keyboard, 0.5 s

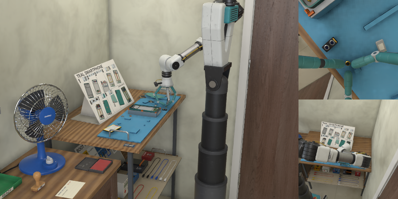R 106 809 2220, 0 100 0, -13 0 99, 14, tips 0 -14 167, 11 7 167, -12 7 167. Base. Camera 809, 0 32 95, 100 -1 0

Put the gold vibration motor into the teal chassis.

> f11 s1
